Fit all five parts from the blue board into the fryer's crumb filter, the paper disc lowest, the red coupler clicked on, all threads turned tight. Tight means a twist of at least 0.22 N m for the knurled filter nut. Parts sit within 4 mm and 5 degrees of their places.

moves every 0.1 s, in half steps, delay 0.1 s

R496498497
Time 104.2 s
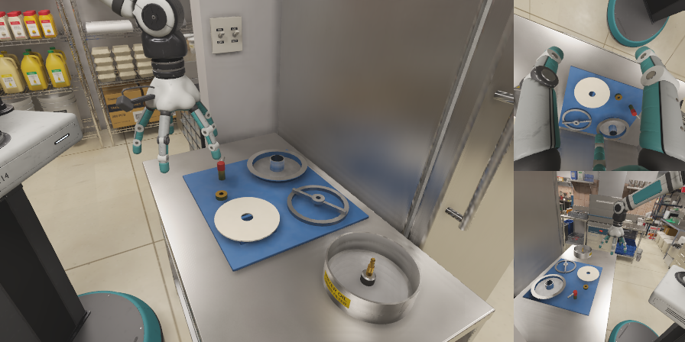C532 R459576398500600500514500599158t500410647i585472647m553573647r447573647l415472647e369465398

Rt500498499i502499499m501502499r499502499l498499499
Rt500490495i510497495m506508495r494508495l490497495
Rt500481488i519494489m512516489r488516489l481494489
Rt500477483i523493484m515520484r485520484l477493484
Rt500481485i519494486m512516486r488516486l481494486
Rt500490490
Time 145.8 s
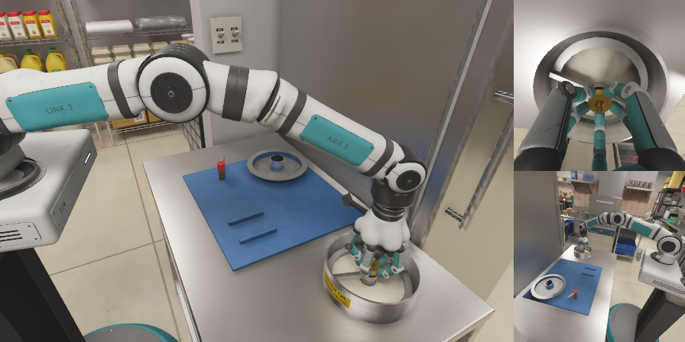C532 R565636368500600500589500455031t500477646i523493646m514520646r486520646l477493646e471533367

R500502500500606500500
R500502500500606500500i484510491r510484491
R498502501500608500500
R497502499500608500500
R497502499500606500500
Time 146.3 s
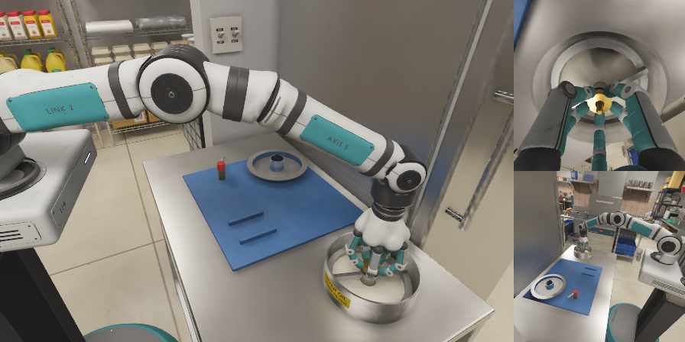C532 R565636368500600500511500401031t500477646i523493646m514520646r486520646l477493646e471533367

R497502499500606500500
R497502499500608500500
R497502499500608500500t501510495i485508492m489485490r509485491l514507492
R497502499500608500500t500505498i493504497m495493496r504493497l507503497
R497502499500608500500t500499500i500500501m500500501r500500501l500500501
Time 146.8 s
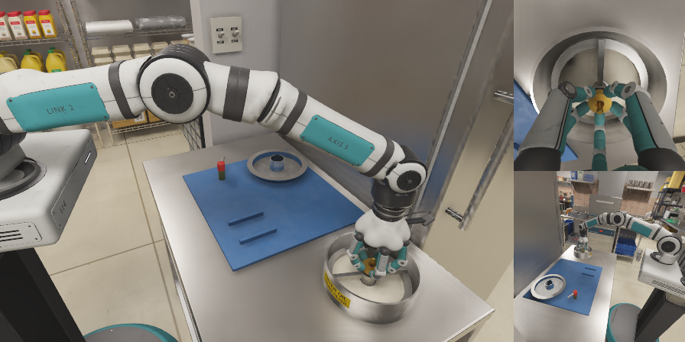C532 R565636368500600500423500437032t500477646i523493646m514520646r486520646l477493646e471533367

R497502499500580500500i501500500m501500500r500501500l499500500
R497502499500536500500t500499500m500501500
Rt500499500i501500499m500500499r499500499l499500499
R497502499500502500500t500498499i502500499m500501499r498501499l498499499
Rt500494500i505499500m503504500r496503500l495498500
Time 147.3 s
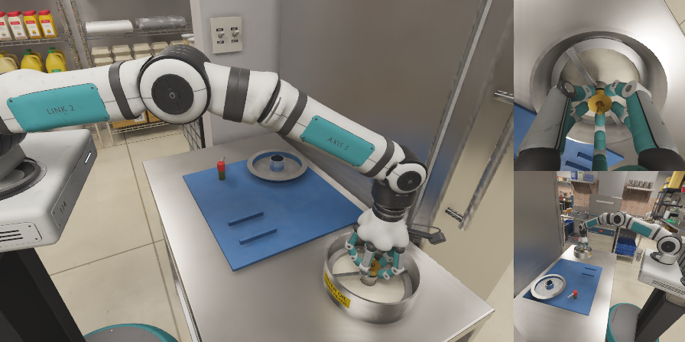C532 R565636368500600500403500477036t500475647i525492647m516522647r485522647l475493646e471533367

Rt500495500i505499500m503505500r496504500
R497498499500494500500m502503500r498502500
R497498499500480500500i501499500
R497500499500460500500m500499500
R497500499500430500500
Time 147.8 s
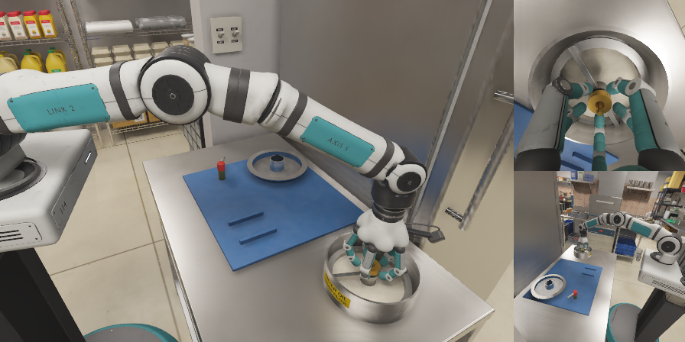C532 R565636368499600500404499471045t500470647i529491647m518525646r482525646l471491646e471534367

R497498499500408500500
R497498499502398499500
R497498499502396499500
R496498497500398500500
R497496499500398500500
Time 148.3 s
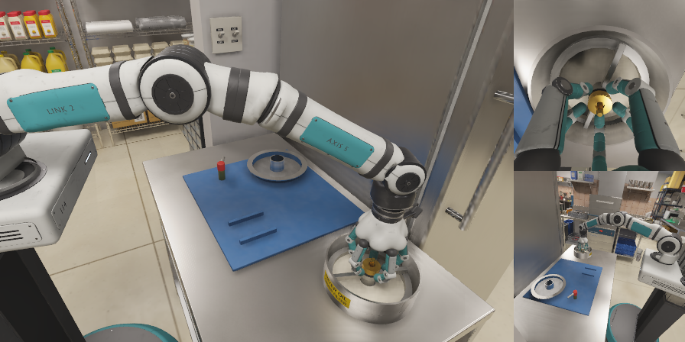C532 R565637369500600500456500410045t500470647i529490647m518525646r482525646l471491646e471533367

R497496499500398500500
R499498498502398499500
R499498498502396499500
R497498499500396500500
R497498499500398500500
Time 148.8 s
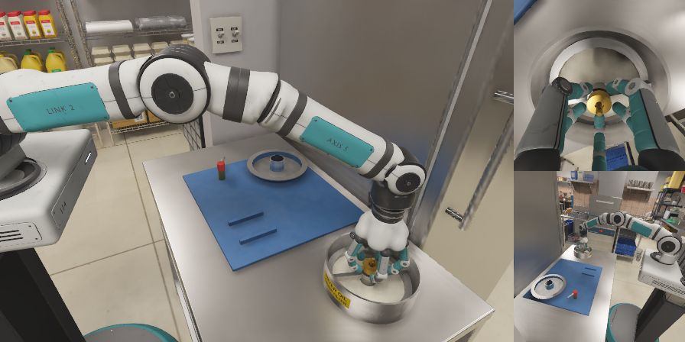C532 R565637368500600500549500413045t500470647i529490647m518525646r482525646l471491646e471533367

R497498499500398500500
R497498499500398500500
R497498499500398500500
R497498499500396500500
R497498499500396500500
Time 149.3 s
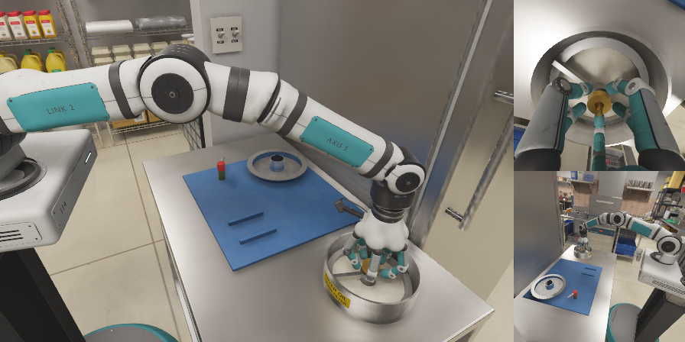C532 R565637368500600500600500500045t500470647i529490647m518525646r482525646l471491646e471533367

R497498499500398500500
R497498499500398500500
R499496498500398500500
R499496498500398500500
R497498499500398500500
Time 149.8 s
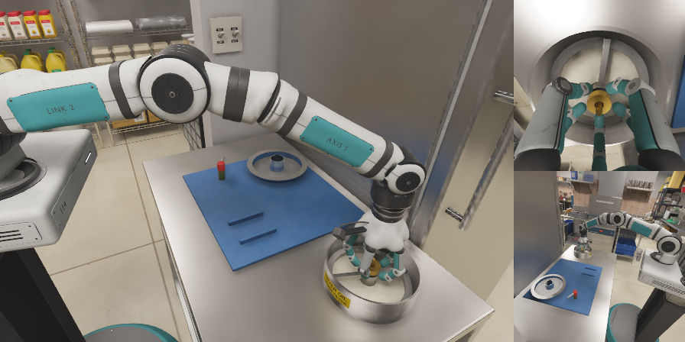C532 R565636368500600500556500583045t500470647i529490647m518525646r482525646l471491646e471533367

R497500499500396500500
R498498501500396500500
R497498499500398500500
R497498499502398499500
R497498499502398499500
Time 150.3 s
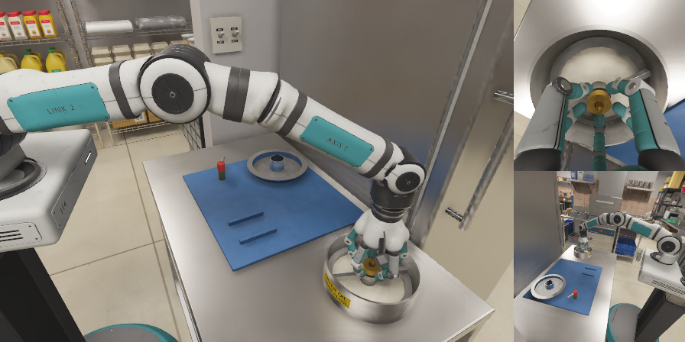C532 R565637368500600500464500593045t500470647i529490647m518525646r482525646l471491646e471533367

R497496499500398500500t500501500i499501500m499499500l501500500
R497498499500396500500t500505500i496502500m497497500r503497500l504501500
R497498499500398500500r505494500l507502500
R499498498500430500500t500505500i495502500m497496500r503496500l504501500
R499498498500472500500t500505500i495501500m497496500r503496500l504501500
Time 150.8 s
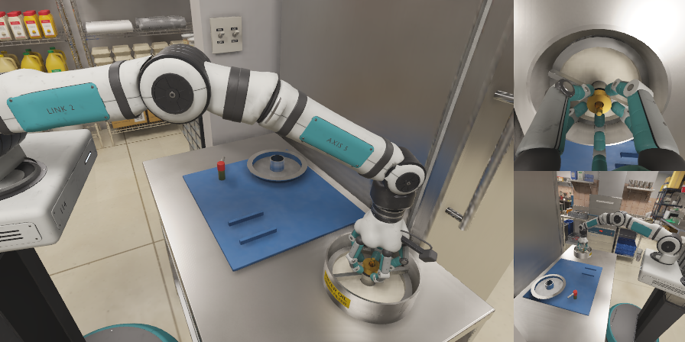C532 R565637368500600500403500526037t500474647i526492647m516522646r485522647l475492646e471533367

R497498499t500500499i495501500m497496500r502496500l500499500
Rt500502499i497501499m499498499r501498499l503501499
R497498499500502500500t500507496i491503495m495493495r506492495l510503495
R498498501500536500500t500513495i485505492m492488492r509488492l516506492
R498498501499578498500i485505492r510487492
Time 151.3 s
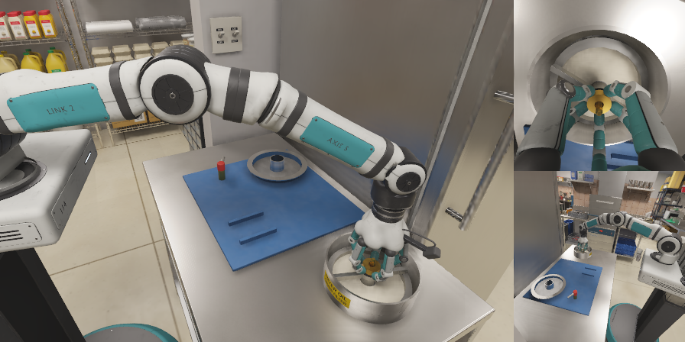C532 R565637368499600500403499524032t500475646i523492647m514520646r486519646l476492646e471534367

R497498499499600498500t500512495i485506492m491488493l515505493
R497498499500604500500t500512494i483507491m490486492r509485491l516505492
R497498499502606499500
R497498499500606500500
R497496499500606500500
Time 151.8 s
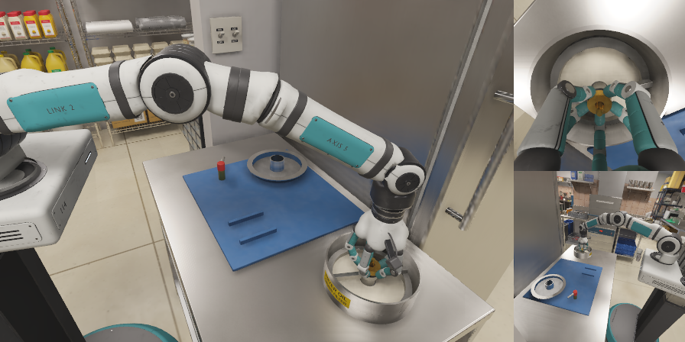C532 R565637368500600500462500592031t500476646i523492646m514519646r487519646l477493646e471533367

R497496499500606500500
R497498499500606500500
R497498499500606500500
R497498499500606500500
R497498499500606500500
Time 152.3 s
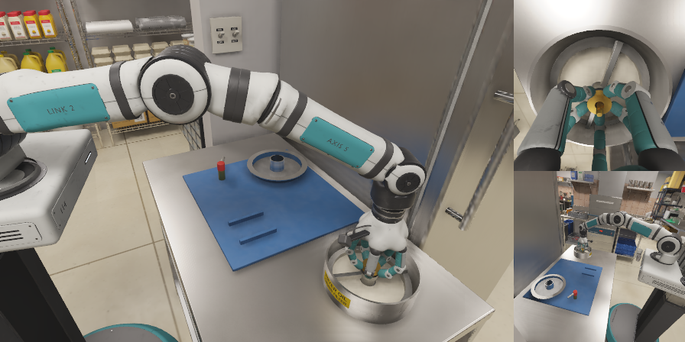C532 R565637368500600500557500582031t500476646i523492646m514519646r487519646l477493646e471534367

R497498499500606500500
R498498501500606500500
R498496501500606500500
R497498499499606498500
R497498499499606498500i484508491m490487492l517504492
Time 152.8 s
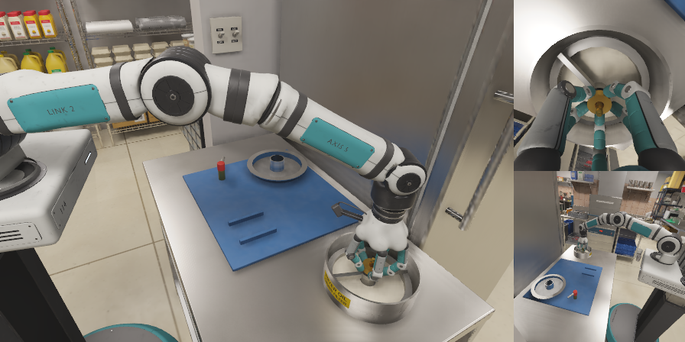C532 R565637368499600500600501497031t500476646i523492646m514519646r487519646l477493646e471534367

R497496499500606500500
R498498501500606500500
R497498499500606500500
R497496499502606499500
R497498499500606500500
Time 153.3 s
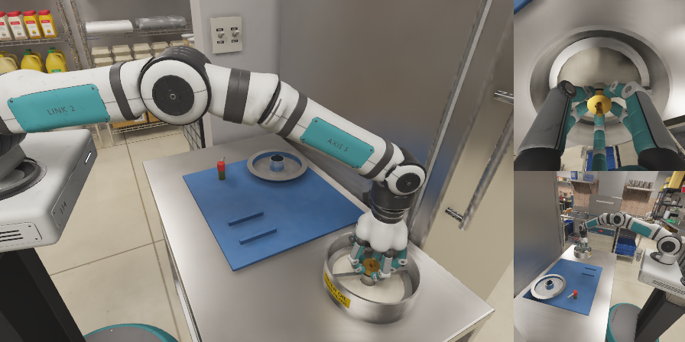C532 R565637368499600500552500414031t500477646i523493646m513520646r486519646l477492646e471534367

R497498499500606500500
R497498499499606498500
R497498499499606498500
R497496499500604500500
R497498499500606500500t500512494i484506491m491486492r509485491l516506491
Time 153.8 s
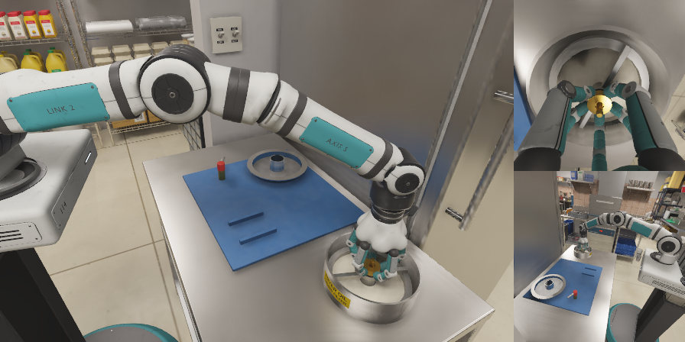C532 R565637368500600500456500410031t500477646i523493646m513520646r486519646l477492646e471533367

R497498499500606500500t500506497i491503496m495493496r505492496l509503496
R497496499500606500500t500500501i500501500m499500500r500499500l501500500
R497498499500586500500t500499500i501500500m500501500r499500500l500499500
R497498499500544500500m500501500r499501500l499499500
Rt500499499i501500499
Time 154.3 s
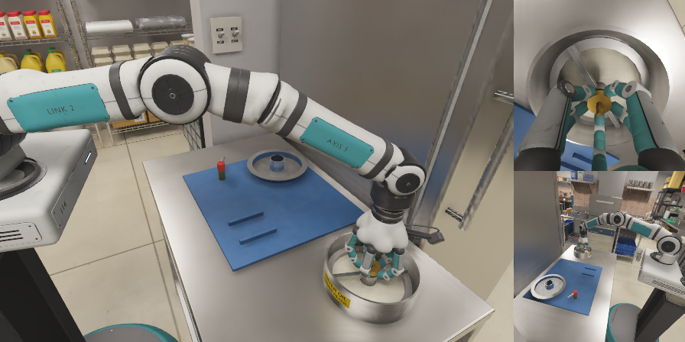C532 R565637368500600500403500476035t500475647i525492647m515521646r485521647l476492647e471534367

Rm500501499r499501499l499500499
Rt500496499i504500499m502503499r498503499l496499499
Rm502504500r498503500
R497498499500486500500t500497500i503500500m502502500l497499500
R500496500500466500500i501499501m501501501
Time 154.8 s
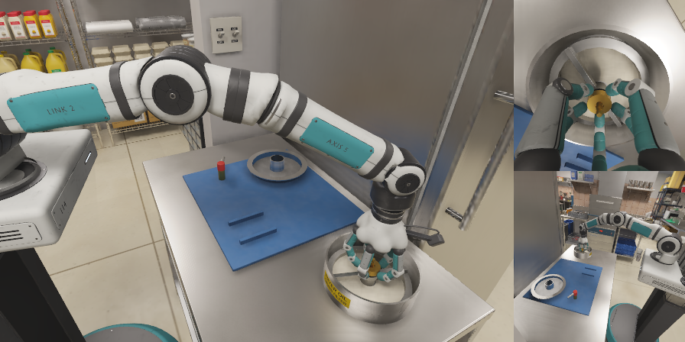C532 R565637368500600500403500476041t500471646i528492646m516524646r484523646l472491646e471534367

R500496500500438500500t500499501m501500501r499501501l499500501
R497498499500412500500i500499501
R497498499500400500500
R497498499502398499500m501500500
R497498499502398499500
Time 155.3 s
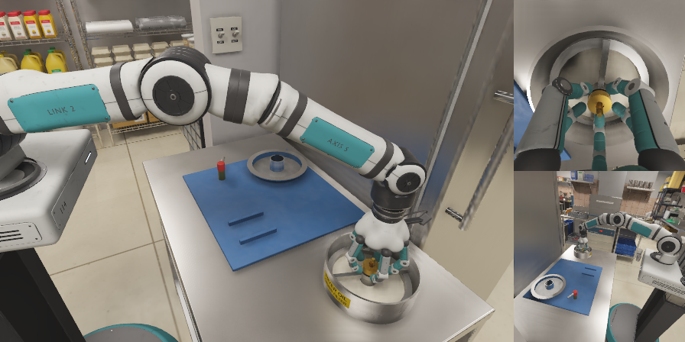C532 R565637368500600500443499418044t500470647i529491647m517524647r483524647l471491647e471534367

R497498499500398500500
R497498499500396500500
R497498499500396500500
R499498498500398500500
R497498499500398500500
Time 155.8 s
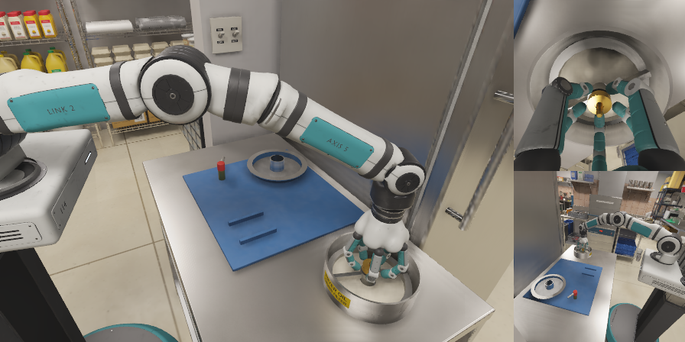C532 R565637368500600500535500406044t500470647i529491647m518524647r482524647l471491647e471534367

R497498499500398500500
R497496499502398499500
R497496499500396500500
R497498499500396500500
R497498499500398500500
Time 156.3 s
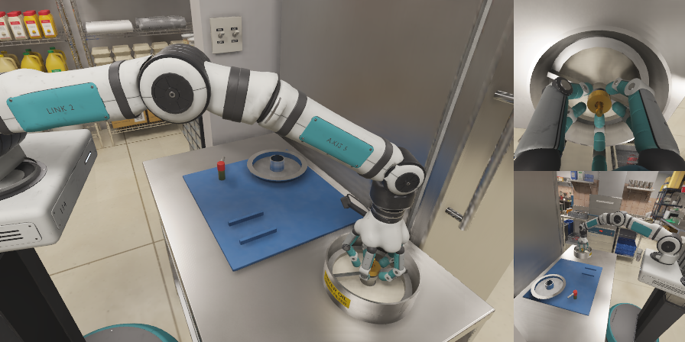C532 R565637368500600500597500476044t500470647i529491647m518524647r482524647l471491647e471533367

R499498498500398500500
R499498498500398500500
R497498499500398500500
R497498499500398500500
R497498499500396500500
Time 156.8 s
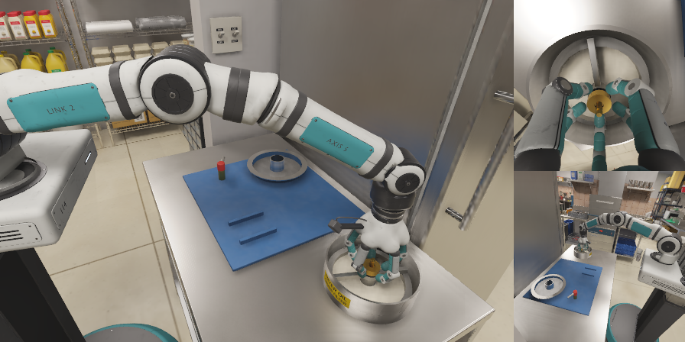C532 R565637368500600500575500566044t500470647i529491647m518524647r482524647l471491647e471533367

R497498499500396500500
R497498499500398500500
R497498499500398500500
R497498499500398500500
R497498499500398500500
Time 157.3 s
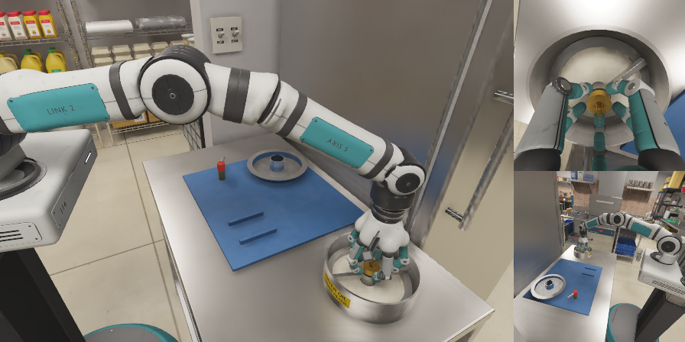C532 R565637368500600500488500599044t500470647i529491647m518524647r482524647l471491647e471534367

R497498499500398500500
R499498498500396500500t500501500i499500500r500499500
R500498500500396500500t500504500i496501500m498497500r502496500l504501500
R497498499502396499500t500505500i495502500m497496500r503495500l505501500
R497498499502418499500t500505500i495502500r503496500l505502500
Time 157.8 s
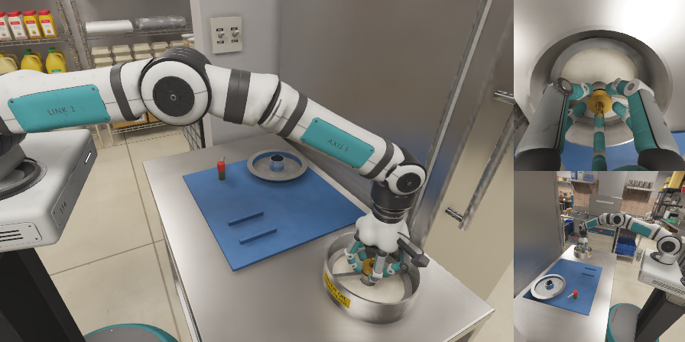C532 R565637368499600500416500554043t500471647i528491647m518524647r483524647l471491647e471534367

R497496499500460500500t500505500i495502500m497496500r504495500l505502500
Rt500505500i495502500m497496500l505502500
Rt500503498i495501497m497496498r504496497l504501498
Rt500508495i488503493m493490494r507490493l510503494
R497500499500524500500t500512493i482505489m490485490r511485489l516505490
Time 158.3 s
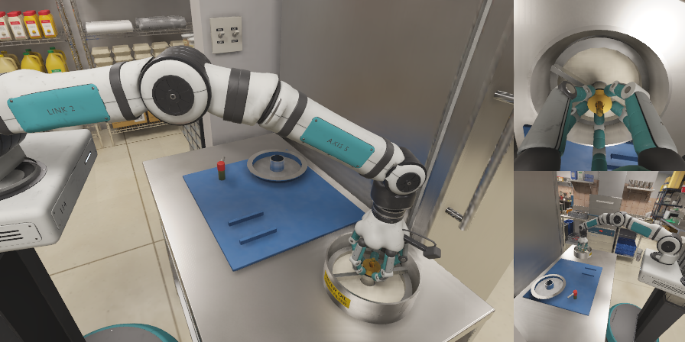C532 R565637368499600500402500520034t500475648i524493648m515521648r485520648l476492647e471534367

R497498499500566500500t500513493i481506490r511485490l517506490
R497496499499596498500t500511495i485506492m492488493r509488493l514504493
R497496499499604498500t500509496i487506494m493490494r507490494l512503495
R497496499500606500500t500511495i484507492m491488493r509487493l514504493
R497496499500606500500t500513494i483507491m490487492r510486492l516504492
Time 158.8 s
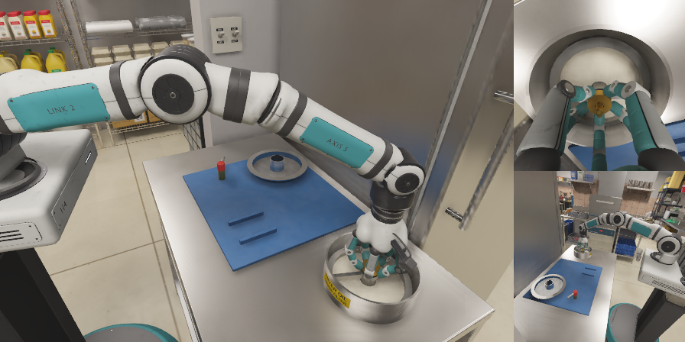C532 R565637368500600500439500580032t500476646i523492646m514519646r486519646l477493646e471533367

R497496499500606500500
R497496499500606500500r510486491
R497496499500606500500m491486492
R497496499500606500500
R497496499500606500500
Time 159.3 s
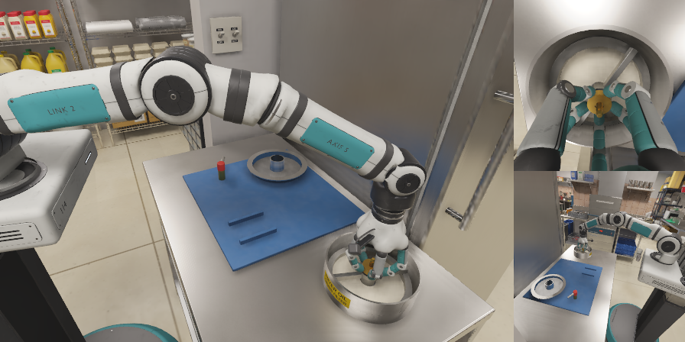C532 R565637368500600500534500594031t500476646i523492646m514519646r486519646l477493646e471534367

R497496499500606500500
R497496499500606500500
R498496501500606500500
R498496501500606500500
R498496501499606498500
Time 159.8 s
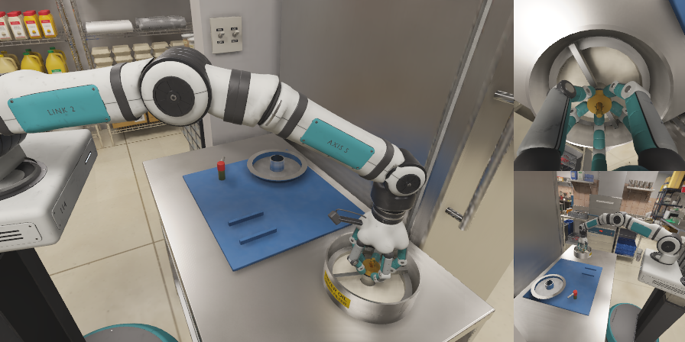C532 R565637368499600500595501532031t500476646i523492646m514519646r486519646l477493646e471534367

R498496501499606498500
R498496501500606500500i483508491l517503492
R498496501500606500500
R498496501500606500500
R498496501500606500500
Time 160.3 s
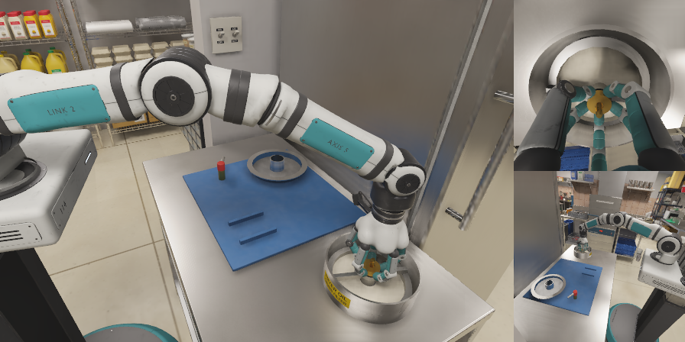C532 R565637368499600500572500430031t500476646i523493646m514520646r486519646l477492646e471534367

R497496499502606499500
R497496499499606498500
R498496501499606498500
R498496501500606500500
R498496501500606500500
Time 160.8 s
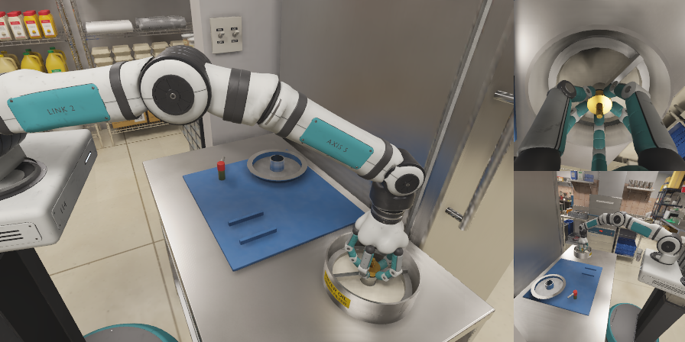C532 R565638368500600500481500402031t500476646i523493646m514520646r486519646l477492646e471534367

R497496499500606500500i483506491m492485491r510485491
R497496499500606500500t500508497i489504495m495490495r507490495l511503495
R497496499500606500500t500502499i497501499m499498499r502498499l503501499
R497496499499596498500t500499500i500501500m500501500r499500500l499500500
R497496499499558498500i501500500r499500500
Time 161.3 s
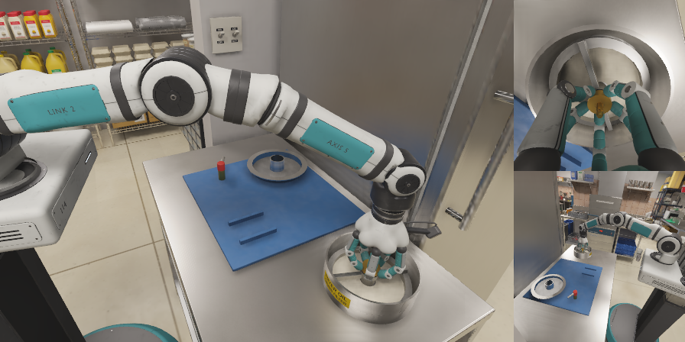C532 R565637368500600500407500462033t500476647i524492647m515520646r486520647l477493646e471534367

Rt500499500m500501500r499500500l499499500
Ri501500499r499500499
Rt500497499i503500499m502503499r498503499l497498499
Rt500496499i504499499r497503499
R499498498500488500500t500497500r498503500l497499500
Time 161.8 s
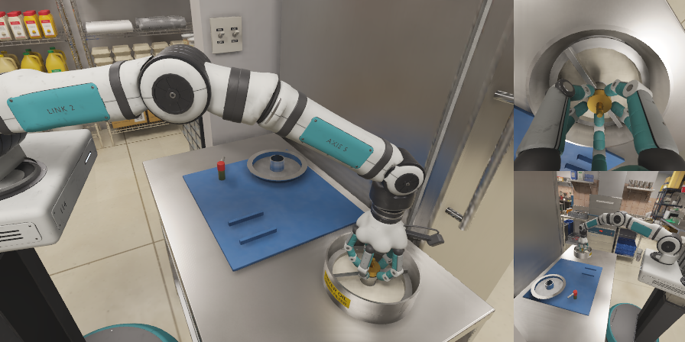C532 R565637368500600500403500478038t500473646i526492646m516522646r484521646l474491646e471533367

R499500498500472500500i502499500m501501500
R497500499500444500500t500499501m501501501r500501501
R497498499500416500500t500499500
R497496499500402500500r500501500l499500500
R497498499501398502500
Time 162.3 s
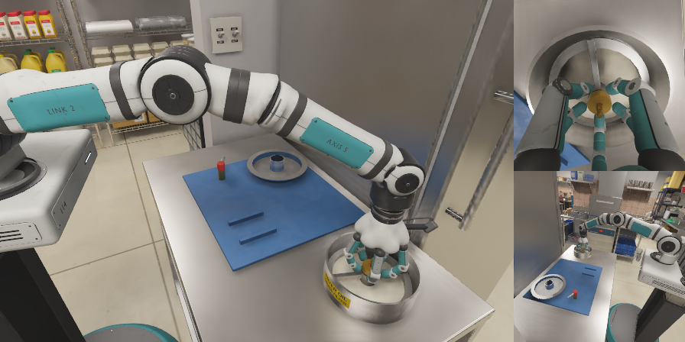C532 R565637368500600500425500434044t500470647i529491646m518525646r482524647l472491646e471534367

R497498499501396502500
R499498498500396500500
R499498498502398499500
R497498499502398499500
R497498499500396500500
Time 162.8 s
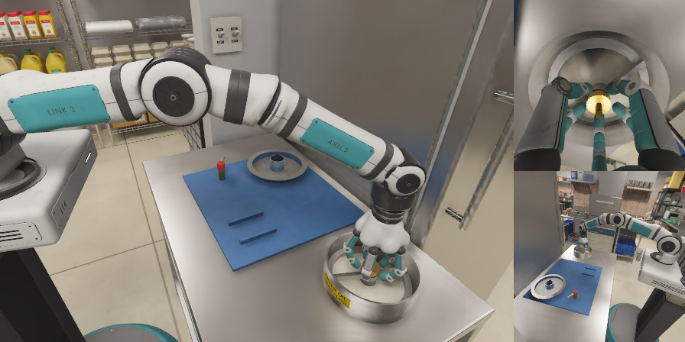C532 R565637368500600500512500401045t500470646i529491646m518525647r482524646l471491646e471534367

R497498499500396500500
R497498499500398500500
R497498499500398500500
R497498499500398500500
R497498499500398500500
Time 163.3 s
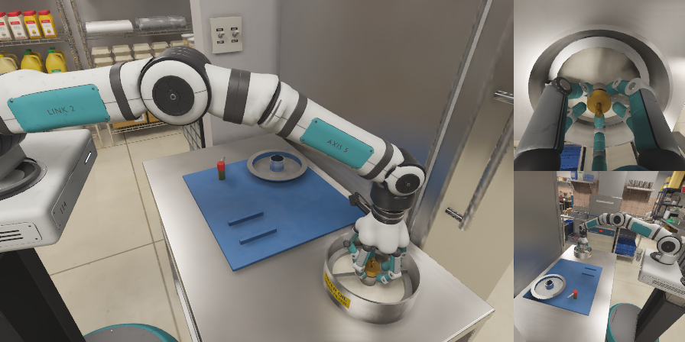C532 R565637368500600500589500454045t500470646i529491646m518525647r482524646l471491646e471534367

R497498499500396500500
R497498499500396500500
R497498499500398500500
R499496498500398500500
R499496498500398500500
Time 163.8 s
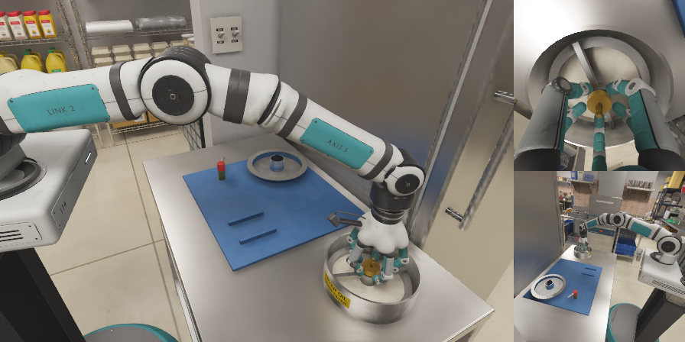C532 R565637368500600500588500547045t500470646i529491646m518525647r482524646l471491646e471534367

R497498499500396500500
R497498499500396500500
R498498501500398500500
R498498501500398500500
R497498499500398500500
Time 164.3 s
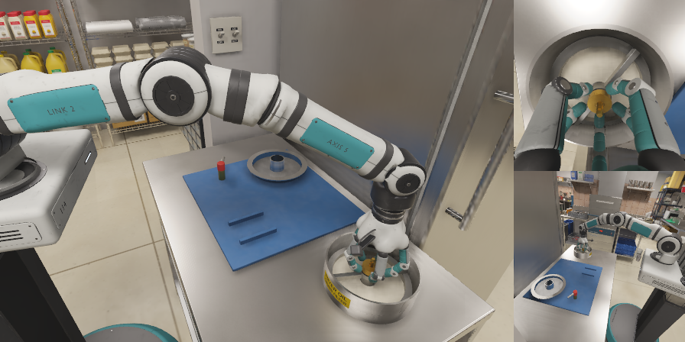C532 R565637368500600500511500599045t500470646i529491646m518525647r482524646l471491646e471534367

R497498499500396500500
R497498499500396500500
R497498499500398500500
R497498499500398500500t500503500i498501500m498497500r501498500l502501500
R497498499502396499500t500504500i495502500m497496500r503496500l506502500
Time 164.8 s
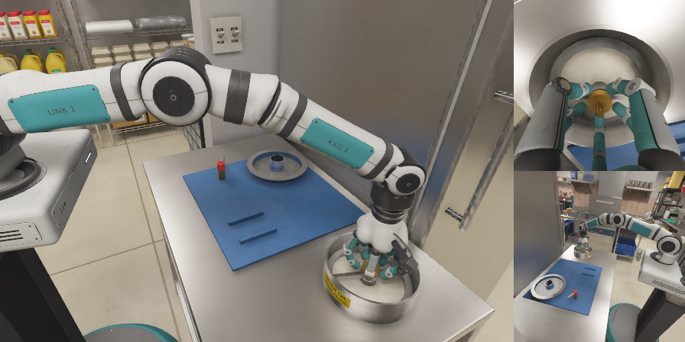C532 R565637368500600500424500565045t500470646i529491646m518525647r482524646l471491646e471534367

R497498499502410499500t500504500i492503500m497496500
R499498498500452500500t500504500i496501500m497496500r503496500
R499498498500486500500t500504500i500499500m497496500r503496500l504501500
Rt500504500m500499500r501498500l499500500
Rt500501499i496501499m498496498r502498499l503501499
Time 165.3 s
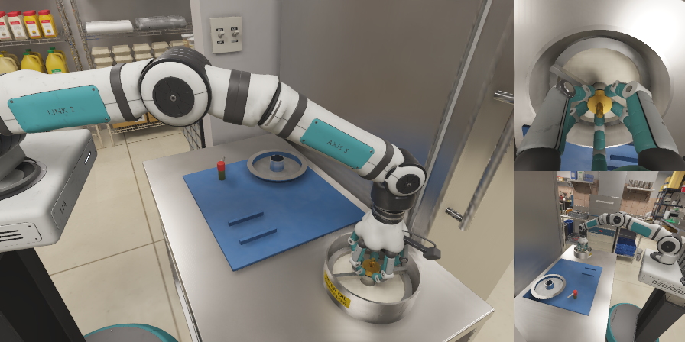C532 R565637368500600500402500519035t500475647i525492647m515522648r485520647l476492647e471534367

R497498499500518500500t500506497i489504496m494490494r506492495l509503495
R497498499500558500500t500510495i484505493m490485491r509487492l515505492
R497498499500590500500t500511495i484506492m489485491r509486492l516505492
R497496499500604500500t500511495i484507492m489485491r509486492l517505492
R497496499500606500500t500512494i483507491m489485491r509486491
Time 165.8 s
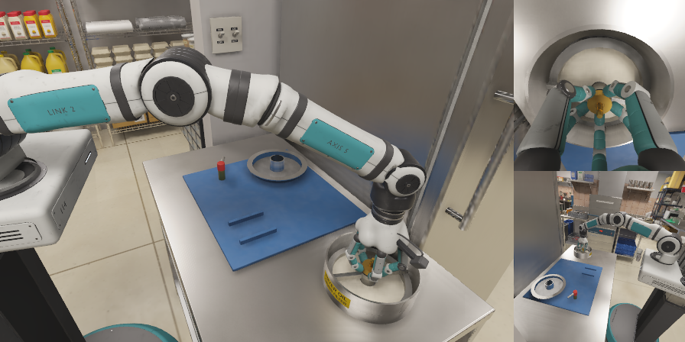C532 R565638368500600500422500563032t500476646i523492646m514520646r486519646l477493646e471534367

R497496499500606500500
R497496499500606500500l517504491
R497496499500606500500
R497496499500606500500
R498496501500606500500
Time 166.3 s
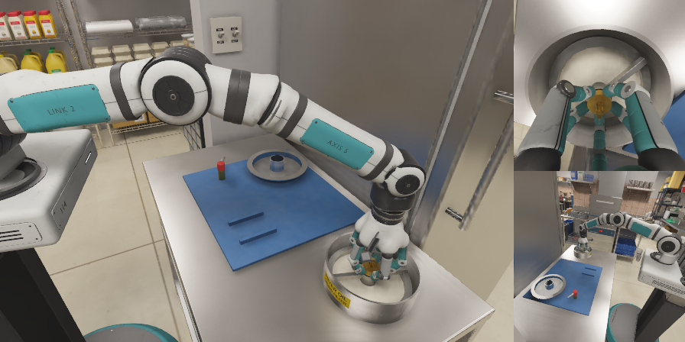C532 R565638368500600500510500599032t500476646i523492646m514520646r486519646l477493646e471534367

R498496501500606500500
R498496501500606500500
R498496501500606500500i484508491m489486491r509486492
R497496499500606500500
R497496499500606500500
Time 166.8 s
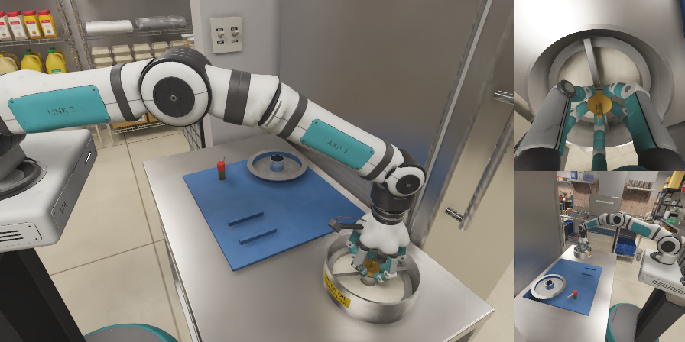C532 R565638368500600500589501545031t500476646i523492646m514520646r486519646l477493646e471534367

R498496501500606500500
R498496501499606498500
R498496501499606498500
R498496501500606500500
R500496500502606499500
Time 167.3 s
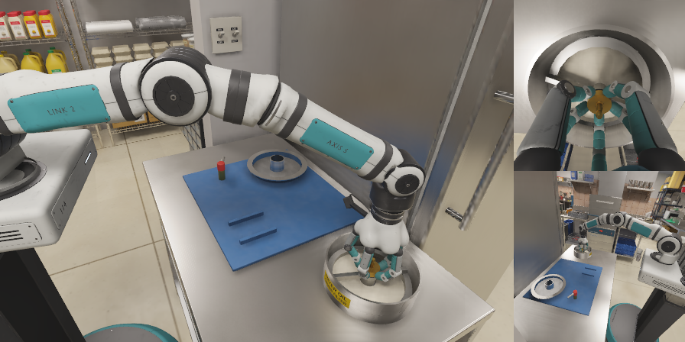C532 R565638368500600499591500459032t500476646i522492646m513520646r486519646l477493646e471534367

R500496500502606499500
R498496501500606500500
R500496500500606500500
R500496500499606498500
R497496499499606498500
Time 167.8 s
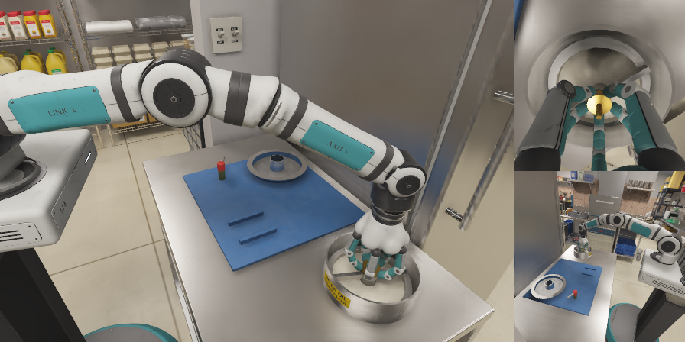C532 R565638368499600500505500400032t500476646i522492646m513520646r485519646l477493646e471535367

R497496499500606500500
R500496500500606500500
R500496500500606500500t500509496i488505494m493489494r508489494l513503494
R497496499499606498500t500503499i496502498m498496498r503496498l505501498
R497496499499602498500t500499500i501500500m501500500r499500500l500499500
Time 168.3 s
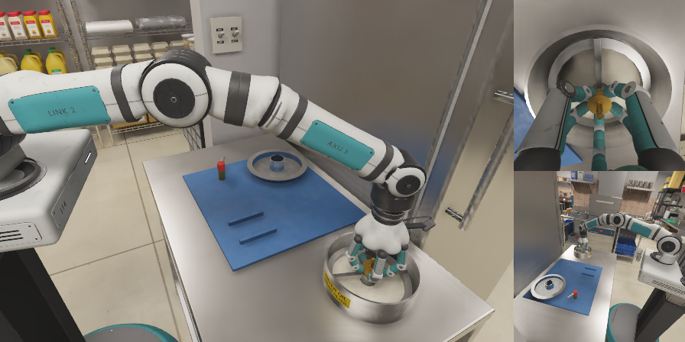C532 R565638368499600500419500442032t500476646i522492646m513521646r486519646l477493646e471535367

R497498499500566500500l499500500
R499498498500524500500t500499500m500501500r499500500
R499498498500504500500t500499500i500500499r499500500l499499500
Rt500497500i503499500m501502500r498502500l498498500
R497498499i504499499m502503499r498503499l497498499
